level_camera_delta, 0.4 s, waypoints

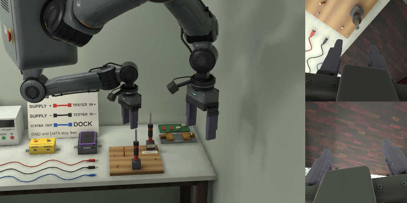R 139 538 1174, 0 100 0, 44 0 -90, 94. L -86 723 1625, 1 100 0, 55 0 -83, 50. Base. Camera 948, 0 36 93, 100 0 0

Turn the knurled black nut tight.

R500500500 L467489471500485501500 B500500500
